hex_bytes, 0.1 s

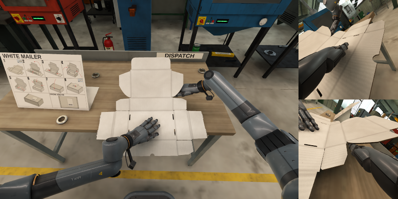R 189 600 501, -21 98 -3, -89 -18 42, 27, tips 57 103 74, 33 142 98, 6 153 102, -22 145 97. L -21 648 277, 18 96 21, -65 27 -71, 30, tips 58 -103 74, 33 -143 97, 6 -157 96, -22 -148 92. Base. Head 0 50. Camera 1415, 0 77 64, 100 0 0

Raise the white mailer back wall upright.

8BE7CC7A38488CE7E0B688008008008027F9812800800800800800800800800800800800800BA280080080080080080080080F7FE80480C80C800800800800800
